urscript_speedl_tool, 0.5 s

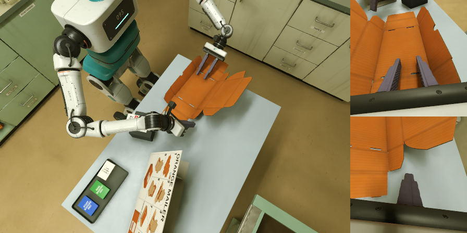R 72 898 298, 64 74 21, 61 -32 -73, 0. L 138 936 607, -49 55 -68, -81 0 59, 40. Base. Camera 955, -1 93 35, 100 1 0

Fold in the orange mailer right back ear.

speedl(in_tool([-0.001, 0.000, 0.001, -0.01, -0.02, -0.01]), a=5) # right
rq_move(255) # right
speedl(in_tool([0.000, 0.000, 0.000, 0.00, 0.00, 0.00]), a=5) # left
rq_move(175) # left
set_base([0.000, 0.000, 0.000])
